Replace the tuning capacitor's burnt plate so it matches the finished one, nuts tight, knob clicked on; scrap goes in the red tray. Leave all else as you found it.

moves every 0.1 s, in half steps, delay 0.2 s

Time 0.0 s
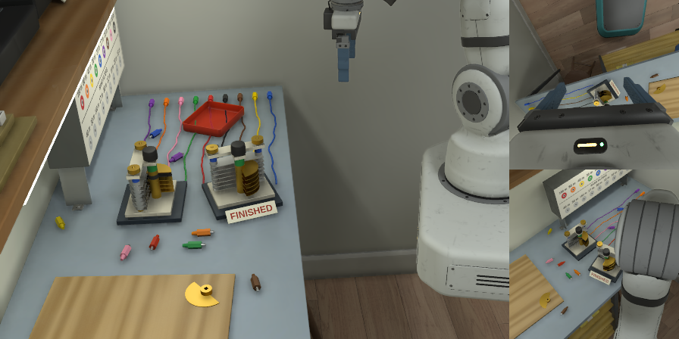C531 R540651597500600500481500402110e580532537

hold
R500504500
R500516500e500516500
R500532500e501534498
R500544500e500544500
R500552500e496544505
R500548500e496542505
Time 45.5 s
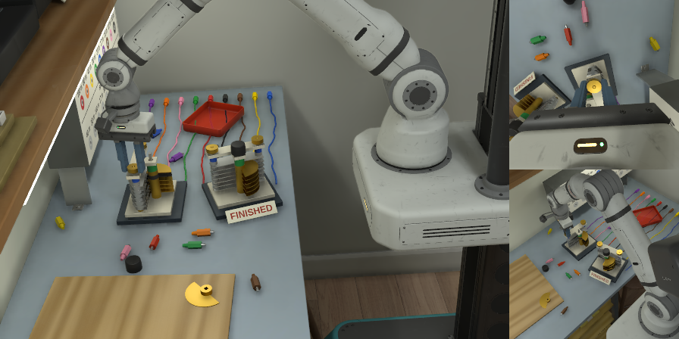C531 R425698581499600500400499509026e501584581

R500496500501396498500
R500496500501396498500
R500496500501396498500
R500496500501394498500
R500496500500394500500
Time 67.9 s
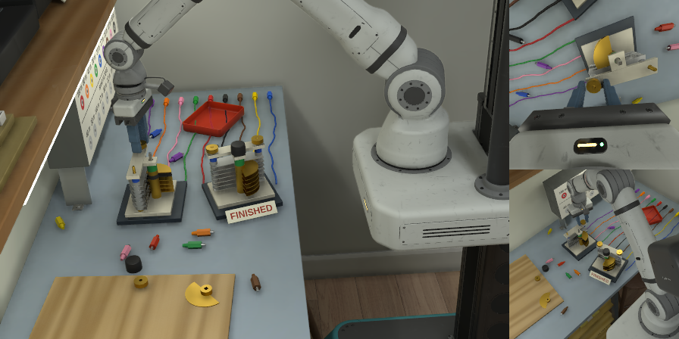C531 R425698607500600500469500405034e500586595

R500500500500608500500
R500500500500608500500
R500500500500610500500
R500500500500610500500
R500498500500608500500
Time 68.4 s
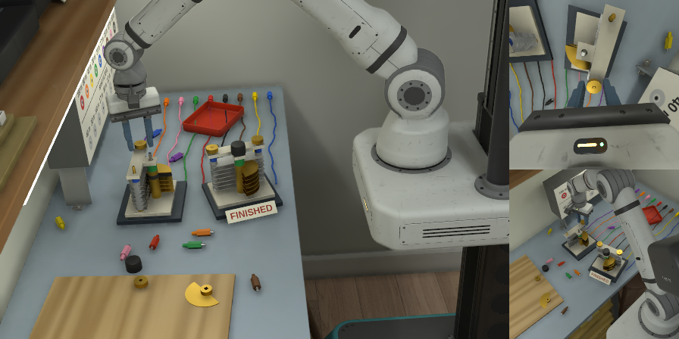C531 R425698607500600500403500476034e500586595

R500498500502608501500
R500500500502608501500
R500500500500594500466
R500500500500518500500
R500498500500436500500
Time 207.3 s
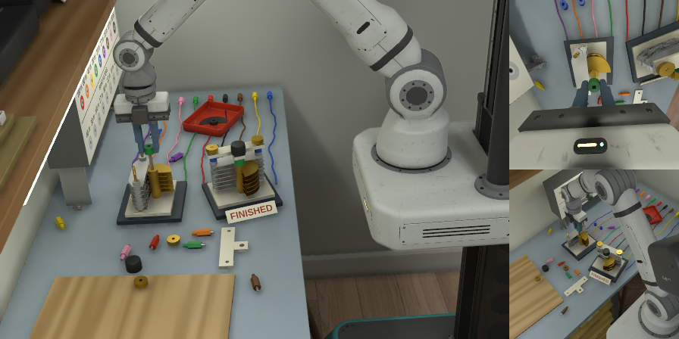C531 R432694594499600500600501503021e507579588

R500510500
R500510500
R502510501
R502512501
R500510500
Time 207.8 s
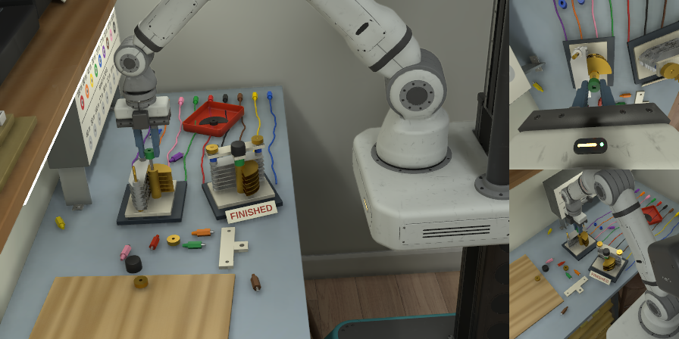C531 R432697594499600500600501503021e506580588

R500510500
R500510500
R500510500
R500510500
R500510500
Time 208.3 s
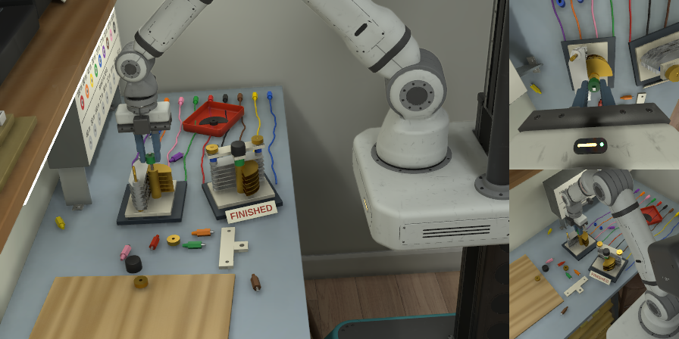C531 R432700594499600500600501503021e504581588

R500510500
R500510500
R500510500
R500510500
R500510500
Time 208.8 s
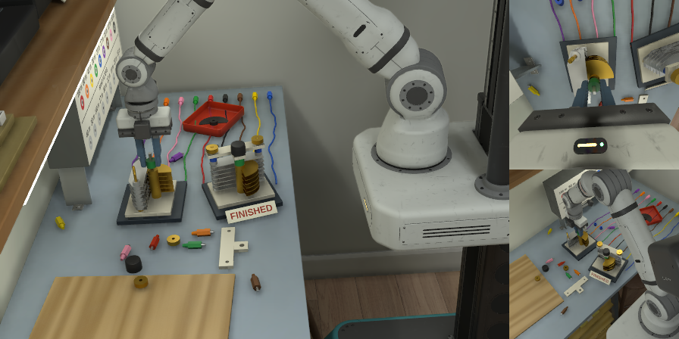C531 R432703594499600500600501503021e503583588

hold
hold
hold
R502500501500500500512
hold
hold
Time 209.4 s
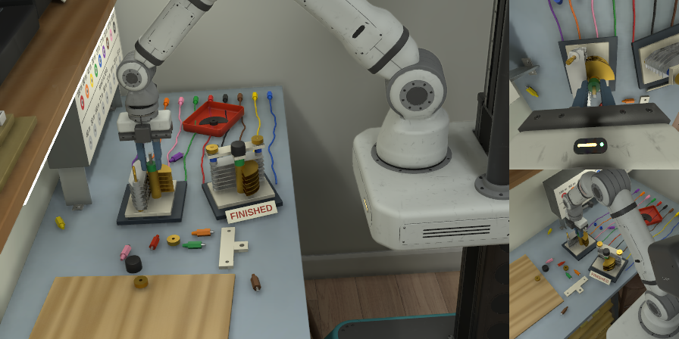C531 R432705594499600500600501503021e502584588

hold
hold
R500500500
R500492500
R500476500
R499454502500502500500
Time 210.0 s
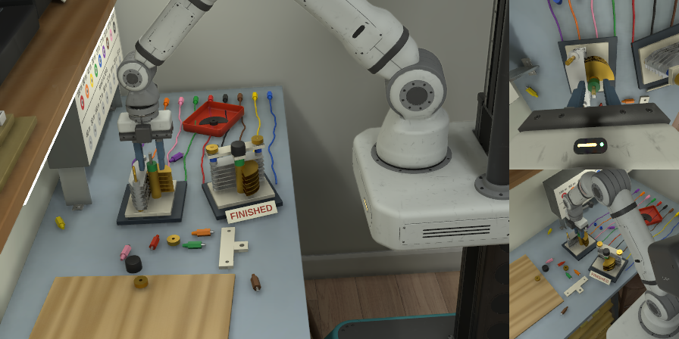C531 R432705594500600500600500503033e502584588

R499434504500504500500
R491436518500522500497
R481458546500552500500
R472480566500572500500
R470494572500578500500
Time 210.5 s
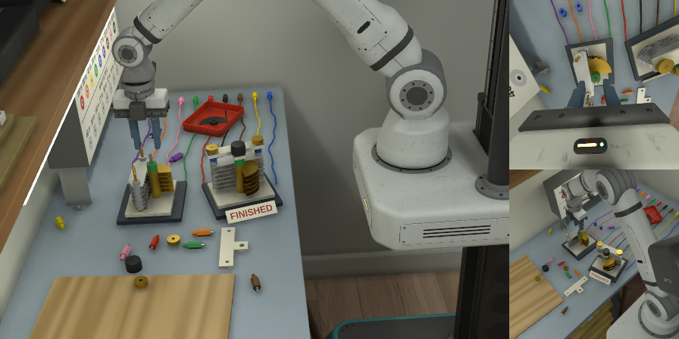C531 R431691597499600500600501490030e507579589

R470502570500578500500
R470508570500578500500
R472528566501574498500
R476554559500568500500
R476574553500560500500
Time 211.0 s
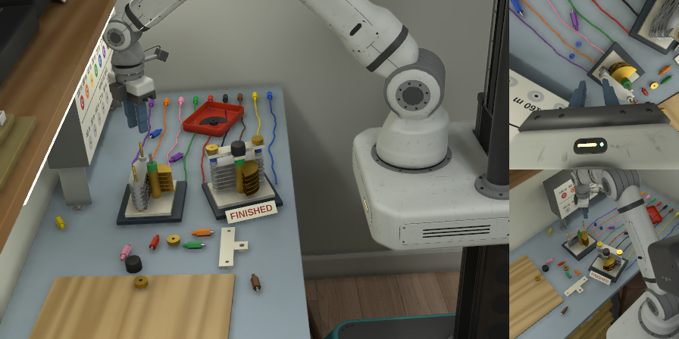C531 R422691617499600500567500426030e503585598

R480582550500556500500
R482584543500548500500
R485580535502540501500
R489566524502528501500
R496548511
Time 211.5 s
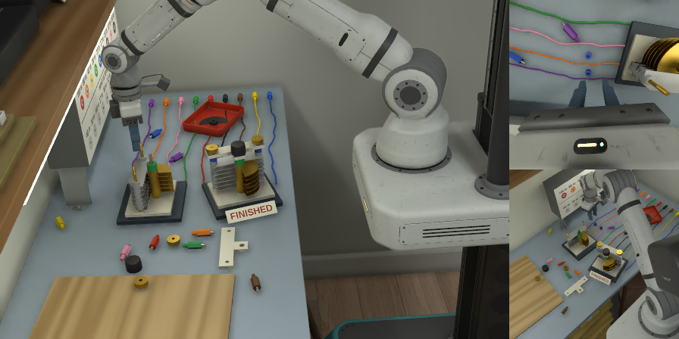C531 R417712630500600499521499402030e492600607

R499526504499504502500
R500510500
R500502500500500500500
hold
R502498501
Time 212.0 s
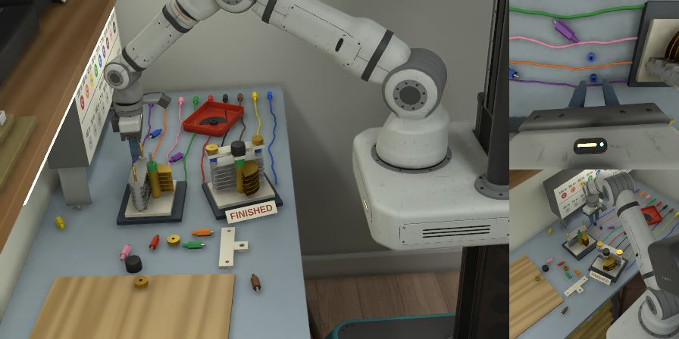C531 R415721632500600500511500401030e488608610

hold
R500502500
R500516500
R500530500
R500534500
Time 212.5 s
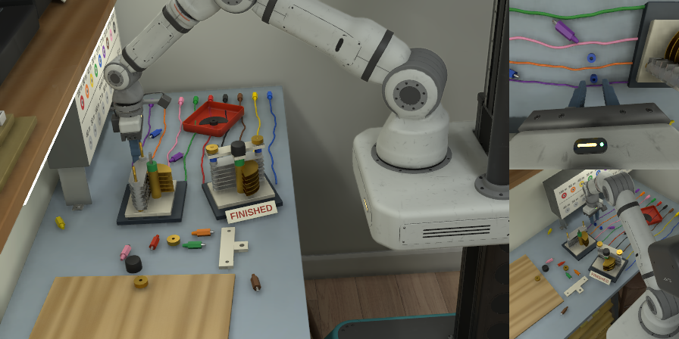C531 R416722632500600500512500401030e488608610

R500532500
R500518500
hold
hold
R502500501500500500494
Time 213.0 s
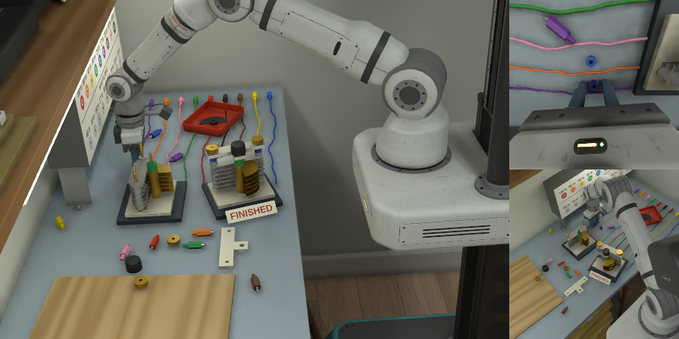C531 R416729632500600500512500401030e486613610

hold
hold
R500498500500500500494
hold
R500500500500500500494
R500500500
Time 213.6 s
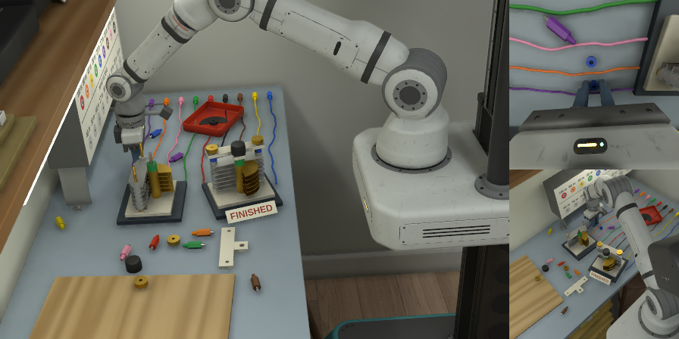C531 R416729633500600500512500401020e486613610

R500500500500500500494
hold
R500500500500500500495
R500500500500500500504
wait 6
R500484500
R500466500
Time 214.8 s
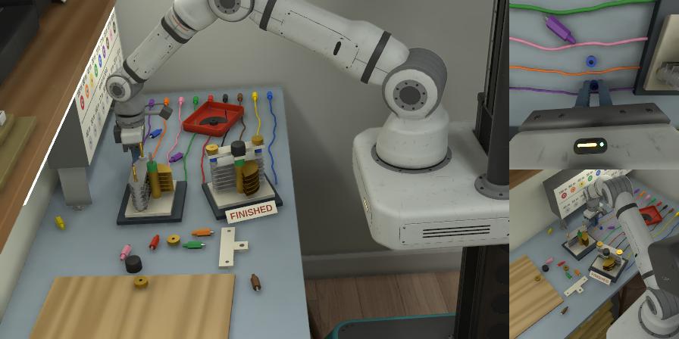C531 R416729633500600500512500401015e486613610

R503442497
R503424492
R507414479500502500500
R513412464500504500500
R516412457500504500500
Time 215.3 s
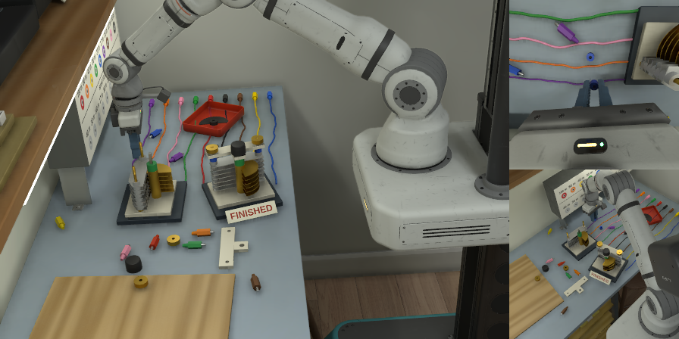C531 R416715631500600500511500401015e490605609

R514414454500504500500
R519422447499506497500
R520434439499506497500
R521462437500506500500
R519490441500506500500
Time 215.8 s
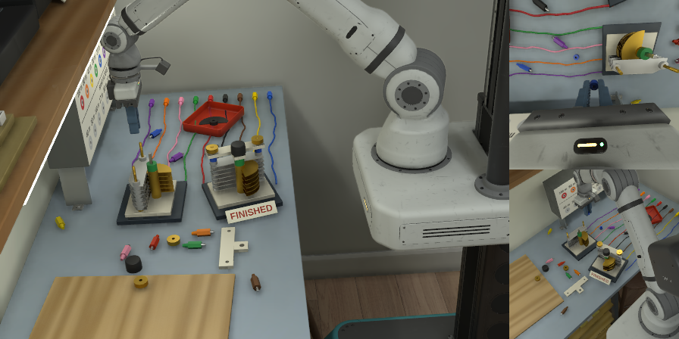C531 R421692618500600500507500400015e499589601

R514510461500506500500
R507518479
R503512492
hold
hold
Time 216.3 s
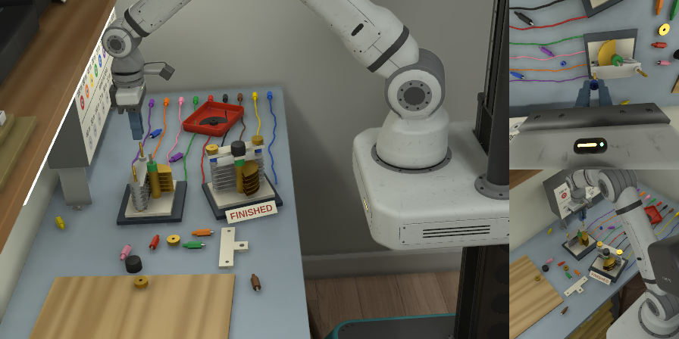C531 R424692607500600500502500400015e503583594

hold
R500502500
R502506501
R502508501
R500510500
R500510500
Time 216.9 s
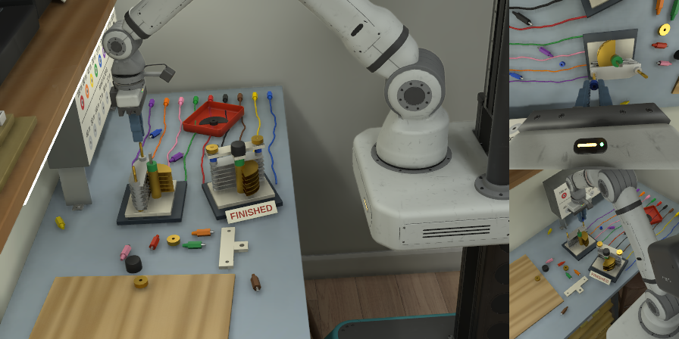C531 R425693607500600500502500400015e503584594

R500512500
R500512500
R500510500
R501510498
R503510499
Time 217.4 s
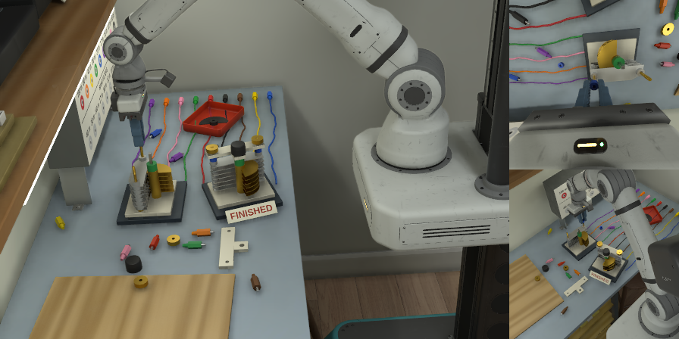C531 R424696607500600500502500400015e502585594

R500510500
R499510502
R500510500
R500510500
R500510500
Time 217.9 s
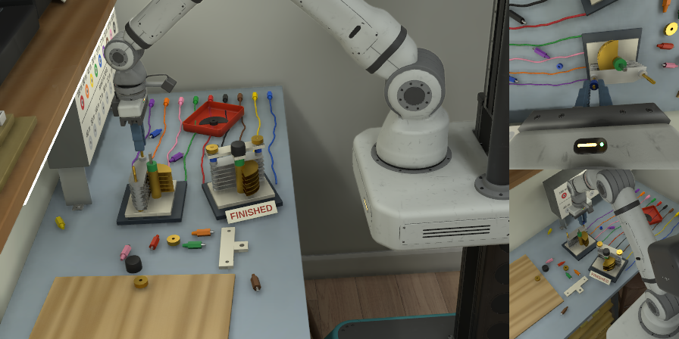C531 R425699607500600500502500400015e500586595

R500510500
R502510501
R500510500
R500510500
R500510500
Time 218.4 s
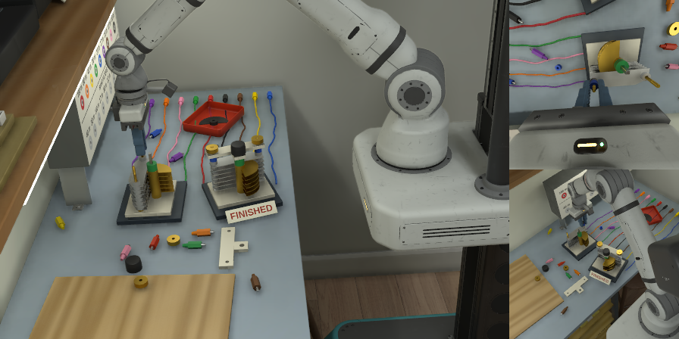C531 R425702607500600500502500400015e499587595

R500510500
hold
hold
R501502498500500500512
hold
hold
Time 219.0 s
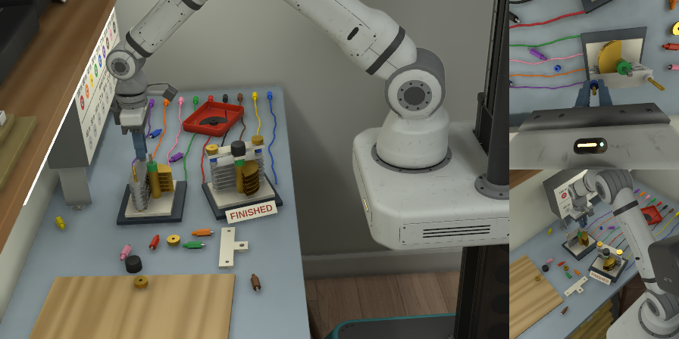C531 R424704607500600500502500400015e498589595

R500500500
R502496501
R500482500
R500466500
R501444504
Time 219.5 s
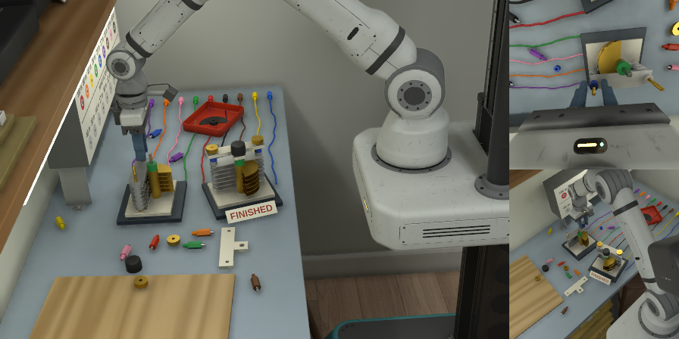C531 R425703607500600500502500400027e498588595

R502434513500500500503
R503454544
R506492572
R506534579
R505564568
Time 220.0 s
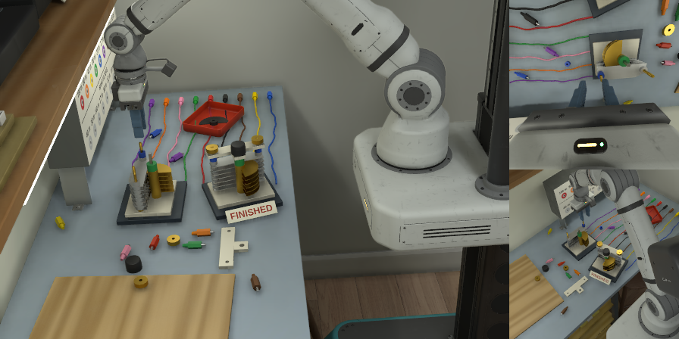C531 R425691614500600500503500400030e503583596

R506580555
R505584551
R504582542
R503574533
R502556518
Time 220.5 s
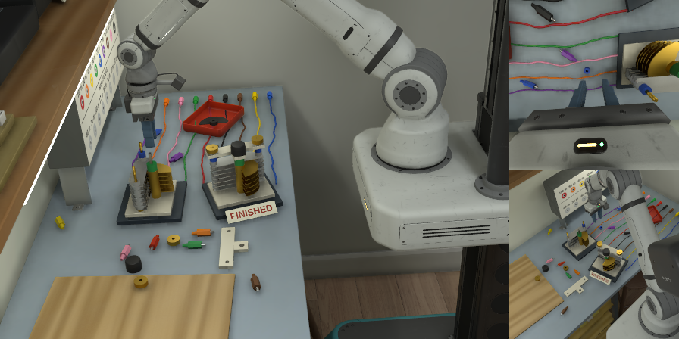C531 R426710630500600500502500400030e498593607

R502536507
R501516503
hold
hold
R501500498
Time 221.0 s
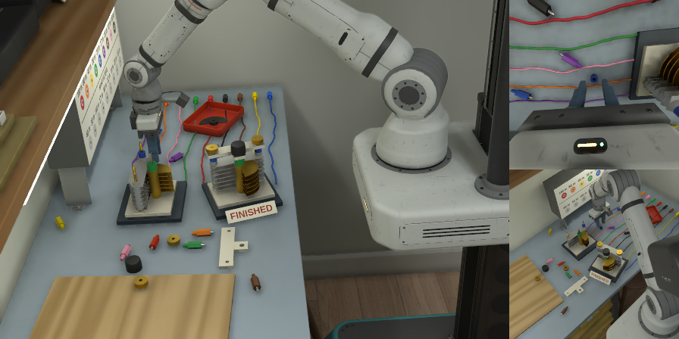C531 R426721634500600500502500400030e493601611

hold
hold
R500514500
R500530500
R500538500
R500532500
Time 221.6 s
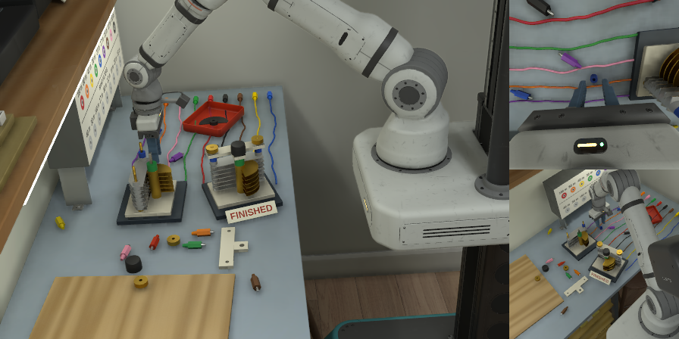C531 R427722634500600500502500400030e493601611

R502518501
hold
hold
hold
hold
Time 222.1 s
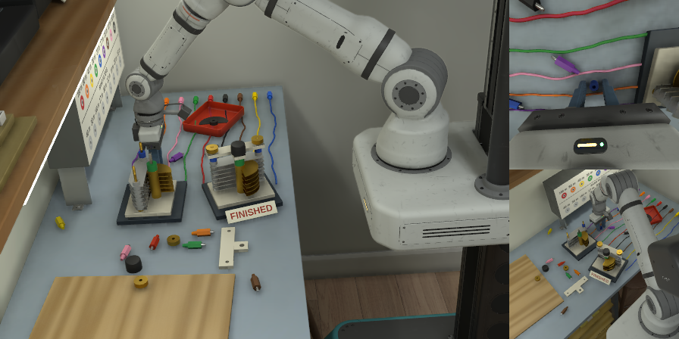C531 R427729634500600500502500400030e491605612

R500500500500500500494
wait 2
R500498500500500500494
hold
R500500500500500500494
R500500500
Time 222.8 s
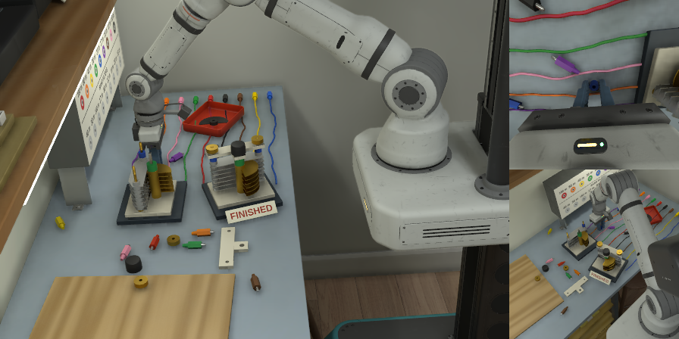C531 R427729634500600500502500400019e491605612

R500500500500500500494
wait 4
R500482500
R500462500
R501436496
R500418487
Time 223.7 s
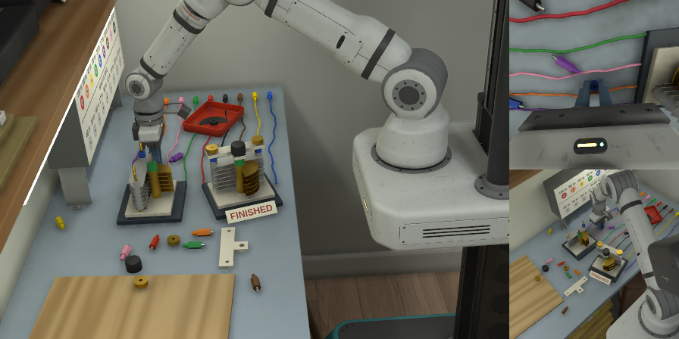C531 R426728634500600500502500400015e491605611

R499408472
R500408460
R498408452
R498412448
R499430434
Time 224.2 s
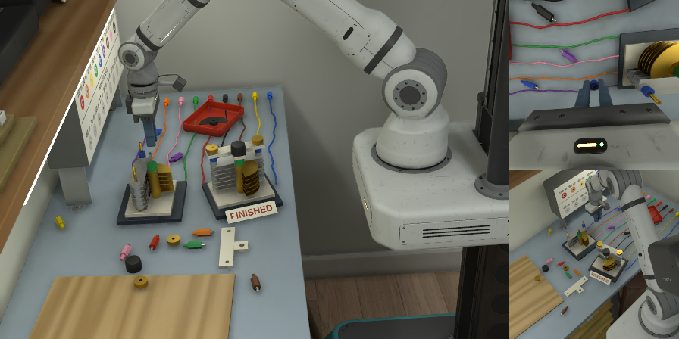C531 R426706629499600500502500400015e498591606

R498450418
R495472407
R498488401
R496496399
R496496401
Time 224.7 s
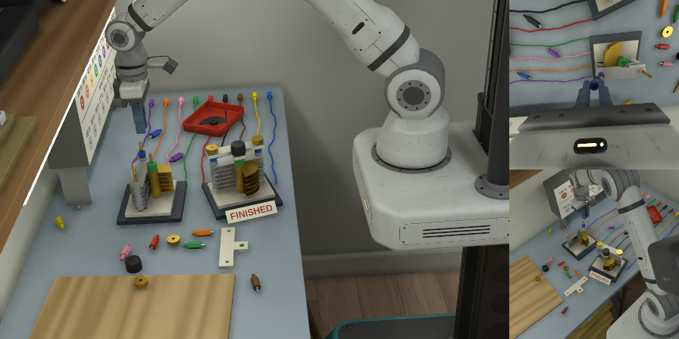C531 R426689609500600500502500400015e505582595

R497502414
R499508434
R499514457
R501518475
R500512489
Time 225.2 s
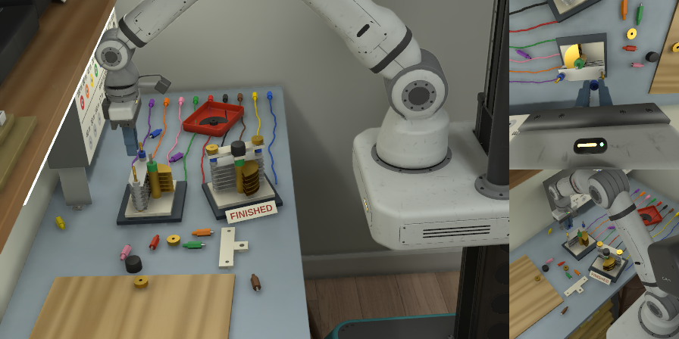C531 R425689584500600500503500400015e505581583

R499504497
hold
hold
R502502501
R502506501
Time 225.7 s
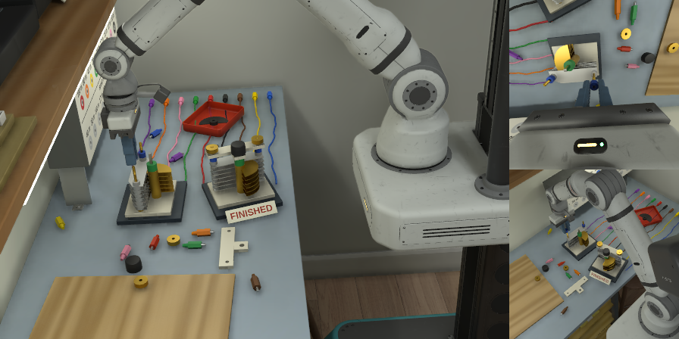C531 R425692581500600500502500400015e503582582

R500510500
R500512500
R500510500
R500510500
R500510500
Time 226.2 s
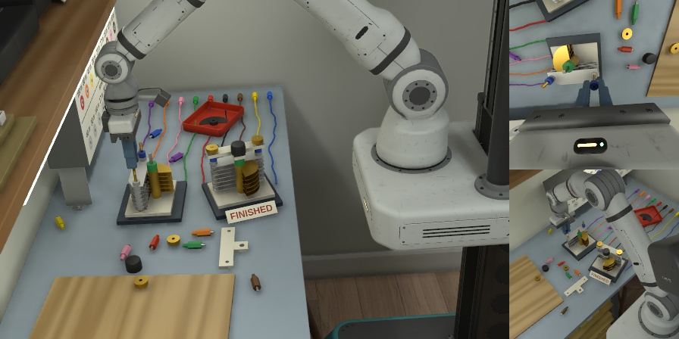C531 R425694581500600500502500400015e503583582

R500510500
R500510500
R502510501
R502510501
R500510500
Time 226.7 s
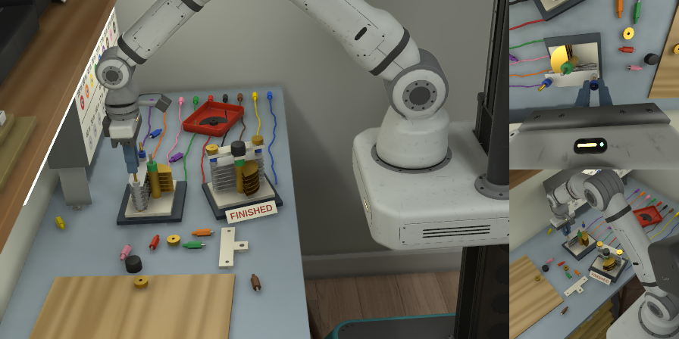C531 R425697581500600500502500400015e501584582

R500512500
R500512500
R500510500
R500508500
R500510500
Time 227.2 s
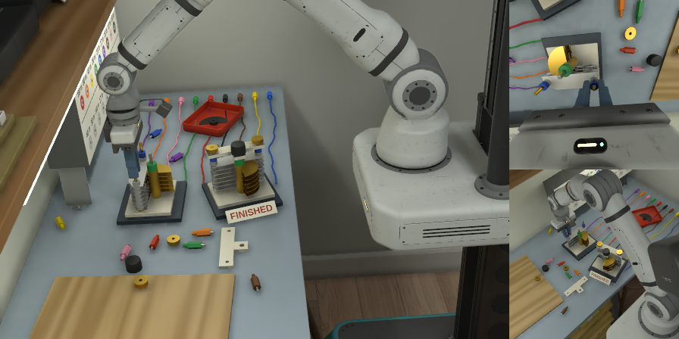C531 R425700581500600500502500400015e500585582

R502510501
R502510501
R500510500
R500508500
R500504500
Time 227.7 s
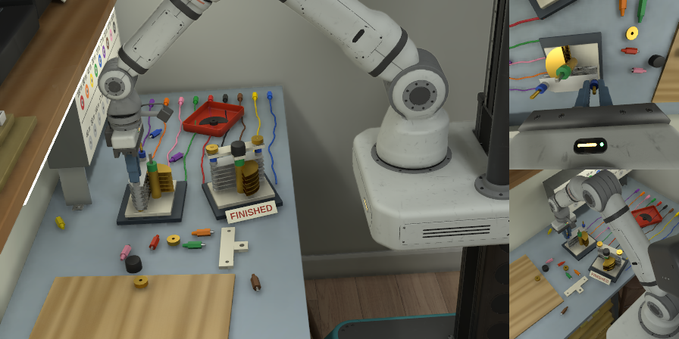C531 R425703581500600500502500400015e499586582

hold
hold
R500502500500500500512
hold
hold
hold
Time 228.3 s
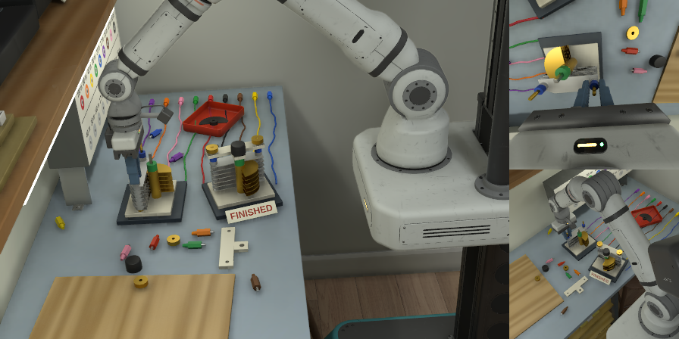C531 R425704581500600500502500400022e499587582

R500490500
R500474500
R505452498499496502500
R510432495500492500500
R532438482500474500540
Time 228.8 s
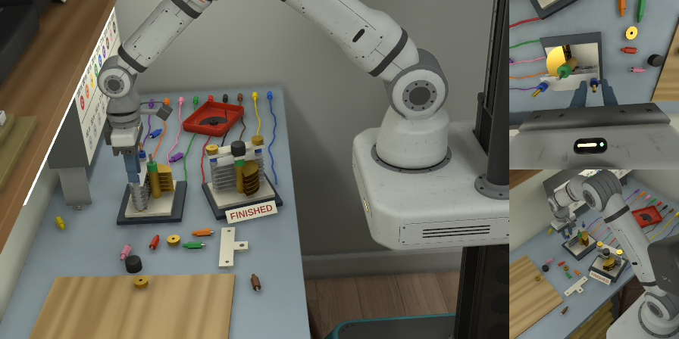C531 R425700581500600500503500400027e500586582

R560464462500448500540
R582494451500430500540
R587518448500426500539
R584536452500428500500
R580546455500432500500
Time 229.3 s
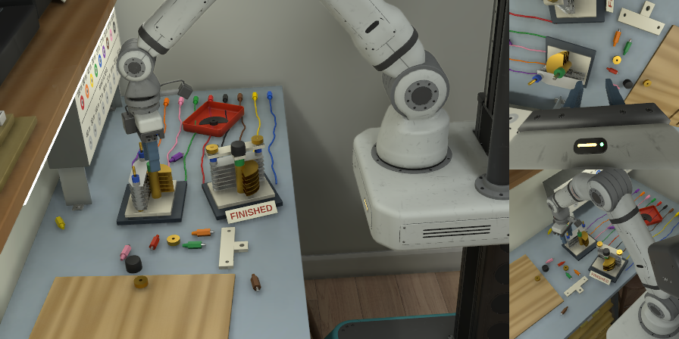C531 R440691573499600500544500410047e512575579

R578552456501434498500
R576556455501436498500
R576556455500436500500
R576556455500436500500
R570554459500440500500
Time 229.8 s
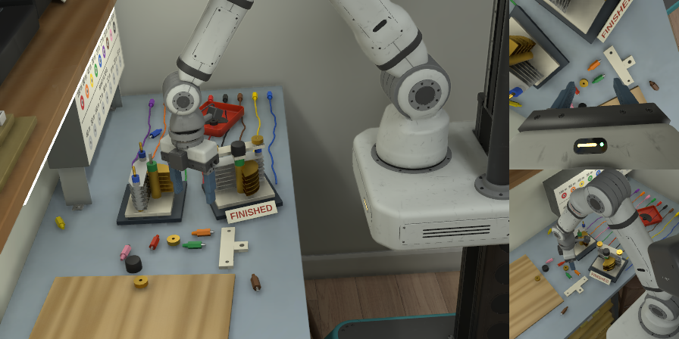C531 R461705560499600500589501454072e517571572

R560554464500448500500
R546546474500460500500
R527536484501476498500
R511524493
R503510499498498499500
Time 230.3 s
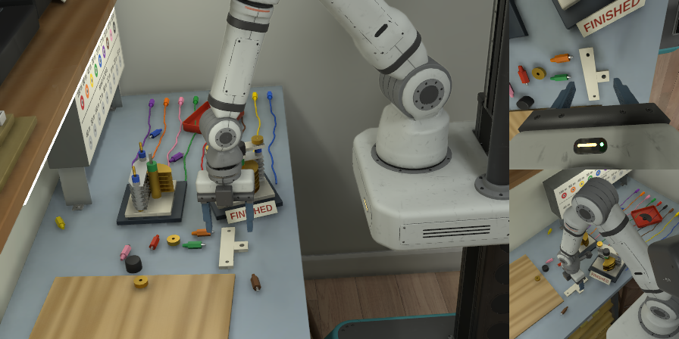C531 R477719551499600500600501500072e515574563

hold
hold
R500500500
R500510500
R500524500
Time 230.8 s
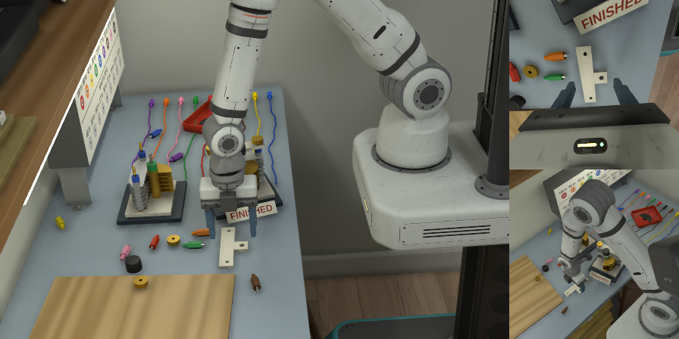C531 R478721550500600500600500503072e513576562

R500534500
R500534500
R500524500
R500512500
hold
